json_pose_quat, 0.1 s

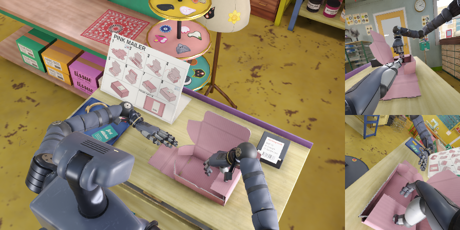R 521 -147 942, 1 -12 -99, -4 99 -12, 56, tips 15 12 125, 24 82 126, 6 83 125, -10 40 66, -22 39 60. L 499 147 891, -39 -54 -75, -30 84 -45, 28, tips 55 -104 74, 27 -141 100, 4 -153 102, -17 -145 97, -40 -123 85. Base. Camera -199 -405 2190, 54 35 -76, 56 -83 1
{"right": {"position": [0.521, -0.147, 0.942], "rotation": [0.003, -0.019, 0.998, -0.062], "gripper": 0.056, "thumb": [0.015, 0.012, 0.125], "index": [0.024, 0.082, 0.126], "middle": [0.006, 0.083, 0.125], "ring": [-0.010, 0.040, 0.066], "little": [-0.022, 0.039, 0.060]}, "left": {"position": [0.499, 0.147, 0.891], "rotation": [0.236, 0.092, -0.930, 0.266], "gripper": 0.028, "thumb": [0.055, -0.104, 0.074], "index": [0.027, -0.141, 0.100], "middle": [0.004, -0.153, 0.102], "ring": [-0.017, -0.145, 0.097], "little": [-0.040, -0.123, 0.085]}, "base": [0.000, 0.000, 0.000]}

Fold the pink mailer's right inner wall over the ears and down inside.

{"right": {"position": [0.522, -0.149, 0.936], "rotation": [0.001, -0.019, 0.998, -0.057], "gripper": 0.055, "thumb": [0.014, 0.013, 0.124], "middle": [0.006, 0.082, 0.125]}, "left": {"position": [0.510, 0.144, 0.869], "rotation": [0.275, 0.103, -0.919, 0.263], "index": [0.026, -0.144, 0.096], "little": [-0.039, -0.123, 0.085]}}
